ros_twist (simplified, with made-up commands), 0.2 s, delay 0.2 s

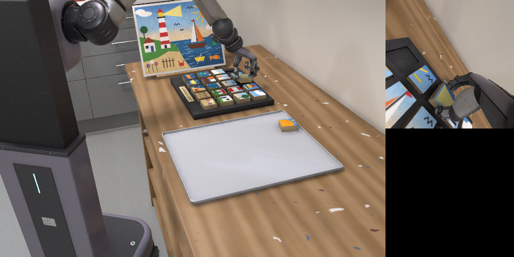R 381 -536 52, -13 4 -99, 51 -86 -10, 39, tips 12 13 104, 20 64 105, 6 65 106, -9 37 47. Base. Camera -925 -725 610, 83 25 -51, 26 -96 -5

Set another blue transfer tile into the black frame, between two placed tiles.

twist: {linear: {x: 0.015, y: -0.001, z: -0.002}, angular: {x: -0.02, y: -0.07, z: 0.04}}
gripper: {position: 0.024}
thumb: {thumb_x: 0.000, thumb_y: 0.000, thumb_z: 0.000}
index: {index_x: 0.000, index_y: 0.000, index_z: 0.000}
middle: {middle_x: 0.000, middle_y: 0.000, middle_z: 0.000}
ring: {ring_x: 0.000, ring_y: 0.000, ring_z: 0.000}
cmd_vel: {linear: {x: 0.000, y: 0.000}, angular: {z: 0.00}}
